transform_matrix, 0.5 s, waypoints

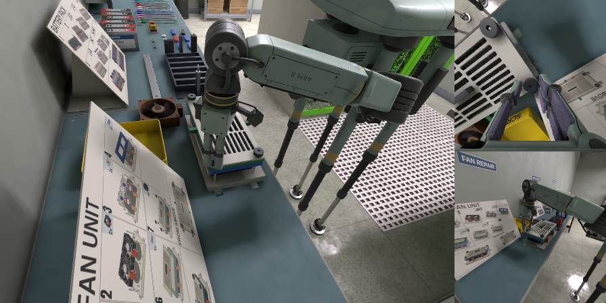R 634 255 116, 0 0 -100, 55 83 0, 32. Base. Camera 769 623 513, -29 -65 -70, -94 31 9
matrix: -0.832 0.554 0.002 0.634 0.554 0.832 0.003 0.255 0.000 0.003 -1.000 0.116; gripper: 0.032
base: 0.000 0.000 0.000

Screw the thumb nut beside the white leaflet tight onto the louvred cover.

matrix: 0.205 0.979 -0.001 0.634 0.979 -0.205 -0.001 0.255 -0.002 -0.001 -1.000 0.116; gripper: 0.012
